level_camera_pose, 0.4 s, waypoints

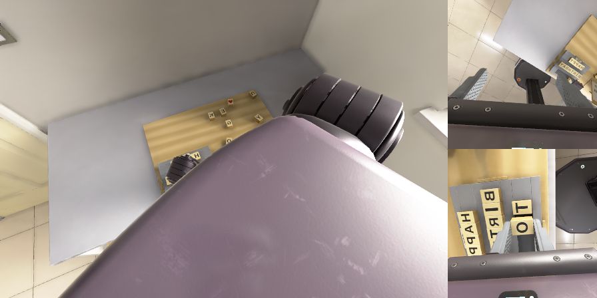R -81 686 213, 14 97 19, 39 12 -91, 33. L -499 217 103, 0 100 0, 64 0 77, 110. Base. Head -50 64. Camera 759, 0 90 44, 100 0 0
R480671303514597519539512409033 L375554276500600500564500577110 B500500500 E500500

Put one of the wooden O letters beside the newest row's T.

R480672303514597519538512408020 E501500
